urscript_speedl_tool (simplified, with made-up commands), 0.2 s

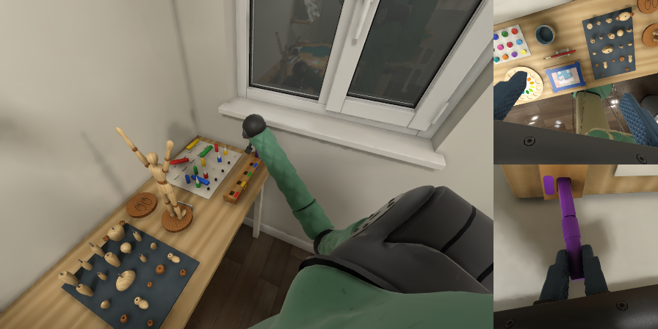R 54 583 787, 12 75 65, -98 0 18, 16. L -548 101 136, 0 100 0, 80 0 60, 110. Base. Head -37 43. Camera 1512, 0 69 72, 100 0 0

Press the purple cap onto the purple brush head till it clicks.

right: speedl(in_tool([0.008, 0.000, 0.006, 0.00, 0.00, 0.00]), a=5)
right: rq_move(185)
left: speedl(in_tool([0.000, 0.000, 0.000, 0.00, 0.00, 0.00]), a=5)
left: rq_move(0)
set_base([0.000, 0.000, 0.00])
set_head([0.00, 0.00])
